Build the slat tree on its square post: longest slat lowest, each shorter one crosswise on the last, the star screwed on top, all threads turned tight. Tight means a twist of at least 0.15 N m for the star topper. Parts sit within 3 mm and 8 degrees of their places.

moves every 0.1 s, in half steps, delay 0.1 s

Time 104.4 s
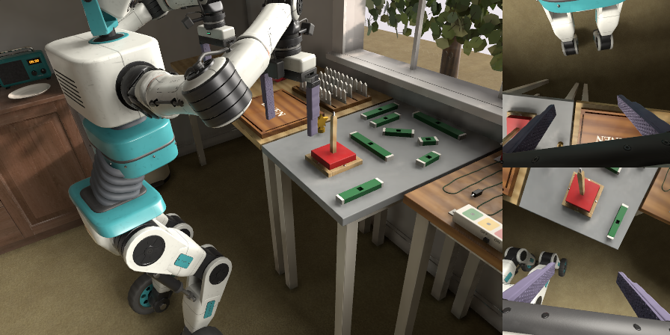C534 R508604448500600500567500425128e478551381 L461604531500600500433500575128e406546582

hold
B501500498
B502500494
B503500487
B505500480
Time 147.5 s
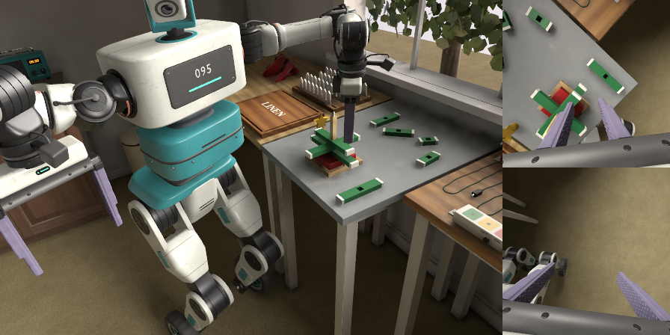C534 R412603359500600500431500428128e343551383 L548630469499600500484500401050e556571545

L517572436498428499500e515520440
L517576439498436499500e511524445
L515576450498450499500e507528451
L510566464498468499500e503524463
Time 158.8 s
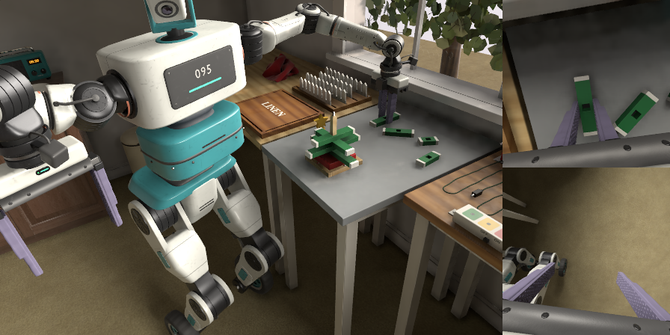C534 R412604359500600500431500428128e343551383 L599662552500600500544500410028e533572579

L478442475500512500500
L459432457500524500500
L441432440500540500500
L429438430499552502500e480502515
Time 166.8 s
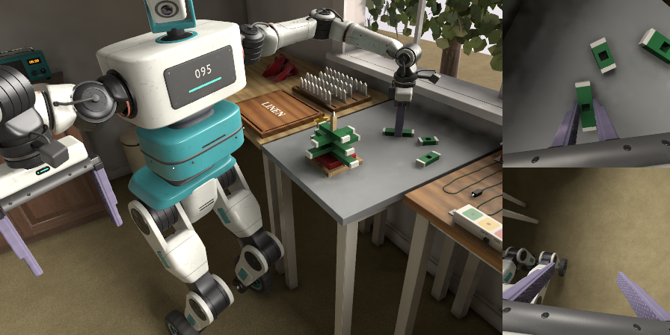C534 R412604359500600500431500428128e343551383 L603663527500600500467500406028e543575568

L492454494500498500500
L471434485500492500500
L449422472500486500500
L429418461499476502500
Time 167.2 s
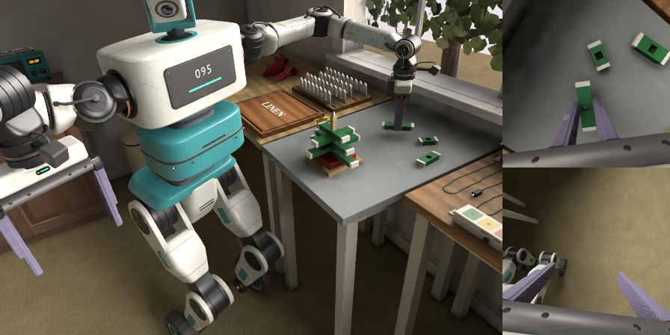C534 R412604359500600500431500428128e343551383 L600654526500600500469500405028e541573571

L417420455499470502500
L410422451499464502500
L409424449501462503500
L410424451501460503500
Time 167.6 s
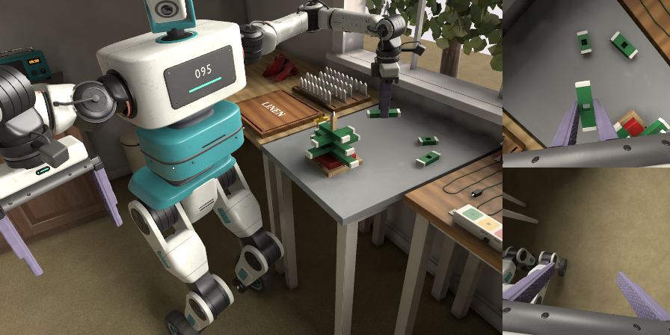C534 R412604359500600500431500428128e343551383 L583636516501600500490500400028e536570576

L410424451499458504500
L405430447499458504500
L402440445501460503500
L404464446499462502500
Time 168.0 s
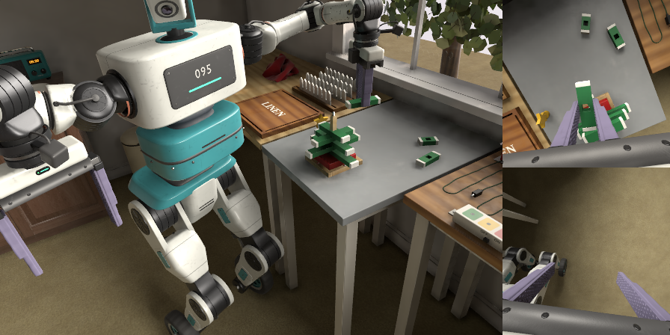C534 R412604359500600500431500428128e343551383 L563620506501600500521500402028e538570575

L410488451499468502500
L431500463501478503500
L453502473499486504500
L477502484
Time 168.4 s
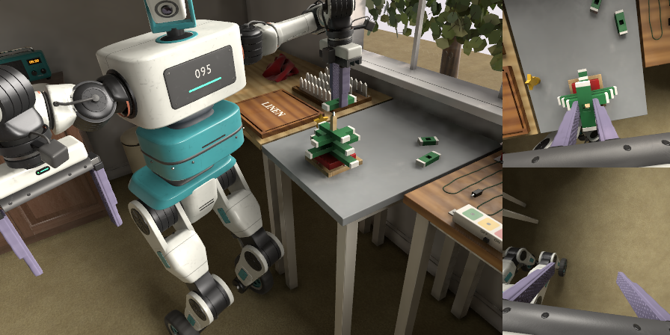C534 R412604359500600500431500428128e343551383 L545615496502600501543500410028e544571568

L492500494
L498500499
hold
L500502500
L500514500
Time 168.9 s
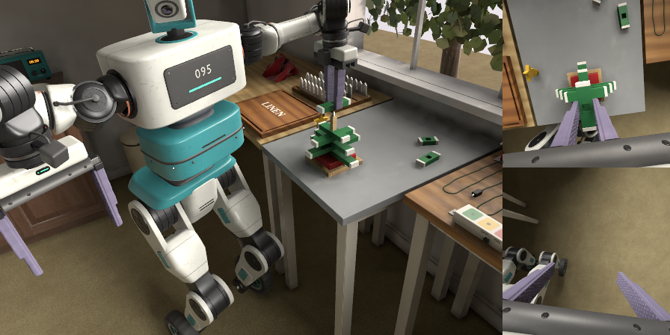C534 R412604359500600500431500428128e343551383 L542616494500600500545500411028e545571566

L500526500
L500530500
L500532500
L500534500
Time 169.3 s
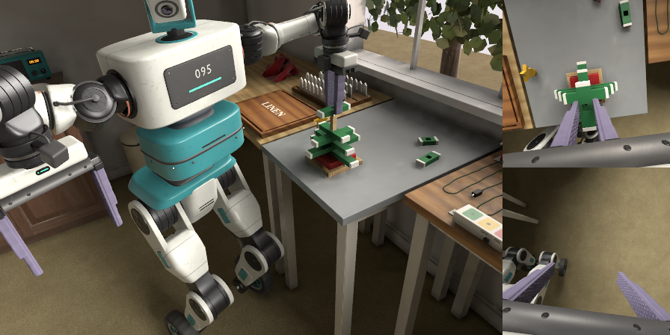C534 R412604359500600500431500428128e343551383 L542620494500600500545500411028e544572567

L499538502
L500542500
L500542500
L500532500
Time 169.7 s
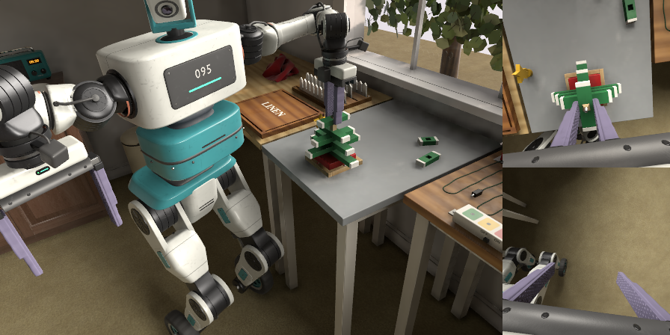C534 R412604359500600500431500428128e343551383 L542629494500600500545500411028e543572569

L500520500
L500510500
hold
hold
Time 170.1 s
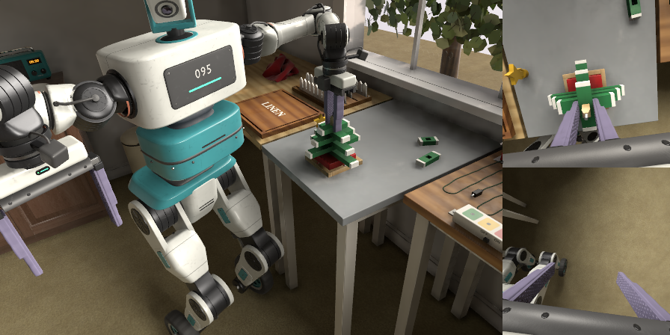C534 R412603359500600500431500428128e343551383 L542634494500600500545500411028e542573569

L500502500500500500523
hold
hold
hold
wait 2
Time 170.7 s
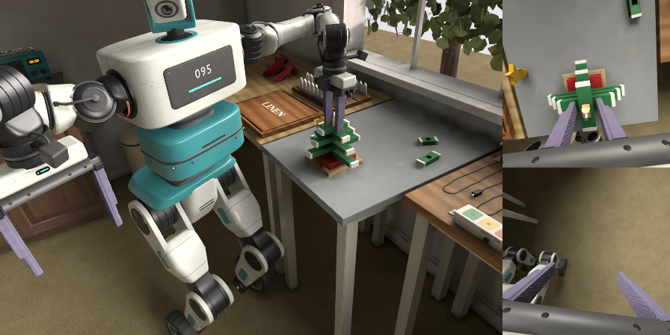C534 R412604359500600500431500428128e343551383 L542634494500600500545500411050e542573569

hold
hold
L500488500
L500468500
L504444498
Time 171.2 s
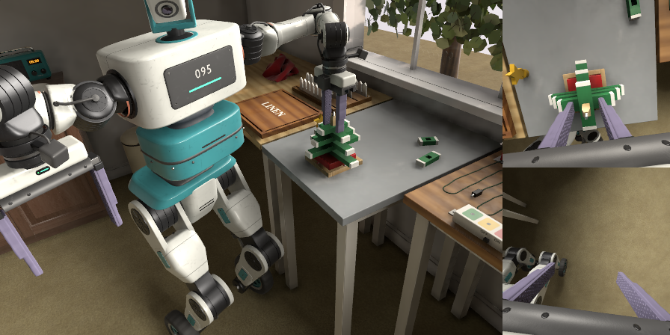C534 R412604359500600500431500428128e343551383 L542632494500600500545500411051e542572569

L511420498
L538430494500498500500e516492480
Re501494503 L578468488e519496476
L603510484500496500500e520504475
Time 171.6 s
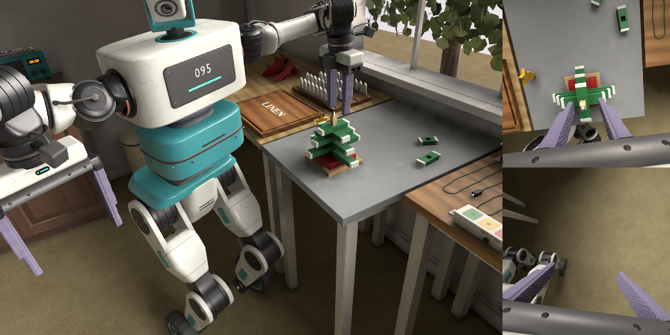C534 R412603359500600500431500428128e343551383 L548618493500600499546500411051e545571567

L608540484e517512475
L607558486501496498500e517512475
L607564486501496498500
L607566486499494497500
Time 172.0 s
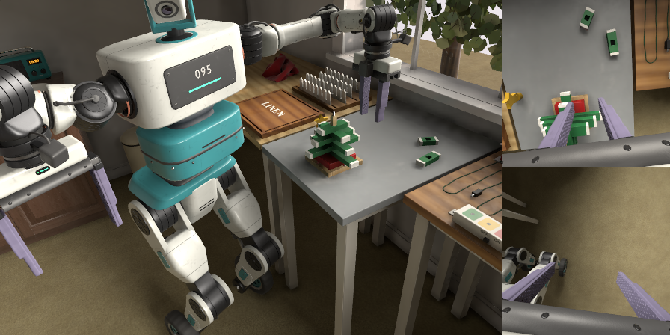C534 R412603359500600500431500428128e343551384 L571627490499600500548501413051e549573561

L605566485499494497500
L605566485
L605566485499496497500
L598566487
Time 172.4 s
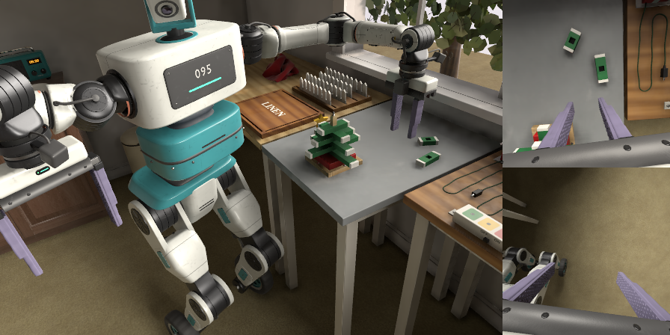C534 R412604359500600500431500428128e343551384 L594640486498600500551501414051e554577551

L587564489501498496500
L567554490501498496500
L541544494
L521532497
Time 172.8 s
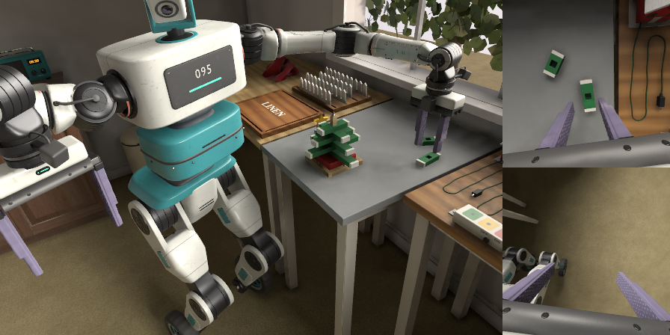C534 R412604359500600500431500428128e343551384 L610652484499600500553500415051e558582538

hold
hold
hold
L499518502
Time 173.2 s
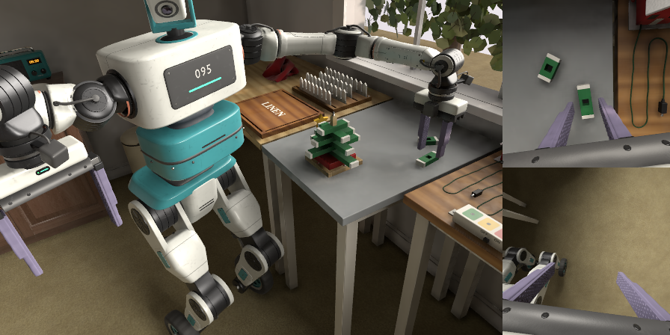C534 R412604359500600500431500428128e343551384 L612655483500600500553500415051e558584536

L499532502
L499536502
L500528500
L500518500
